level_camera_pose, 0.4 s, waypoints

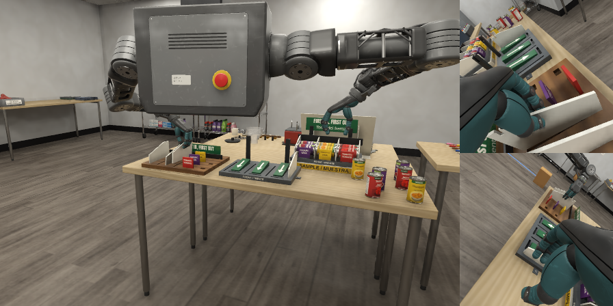R 407 195 1146, 0 100 0, -94 0 35, 49, tips 15 15 124, 21 79 126, 4 79 125, -13 79 122. L -231 329 1491, 0 100 0, -92 0 39, 0, tips 15 -40 124, 25 -53 125, 7 -54 125, -10 -42 57. Base. Camera 431, 0 24 97, 100 0 0
R602549537500600500406500535049t500500500i500500500m500500500r500500500 L442582623500600500408500539000t500500500i500500500m500500500r500500500 B500500500

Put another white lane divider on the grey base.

L447567621t506459475i493521489m497522486
